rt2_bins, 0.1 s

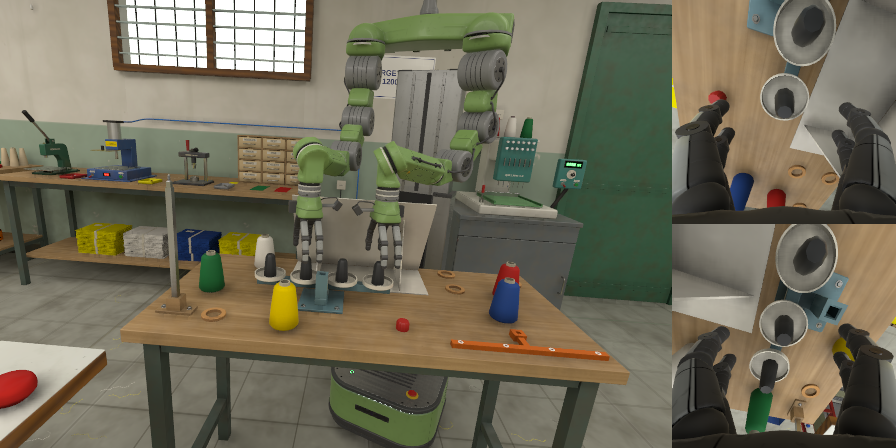R 540 -131 137, 0 -1 -100, 73 68 0, 123, tips 19 -69 147, 18 70 147, -18 70 147, -18 -69 147. L 457 56 138, 0 1 -100, -79 -62 0, 123, tips 19 70 147, 18 -70 147, -18 -70 147, -18 69 147. Base. Camera 1334 344 452, -87 -43 -25, -45 89 6

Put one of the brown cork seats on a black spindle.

0 128 128 128 128 128 128 45 128 130 128 128 126 128 128 126 128 128 130 128 127 134 132 128 128 139 44 128 127 128 128 130 128 128 130 128 128 126 128 128 128 128
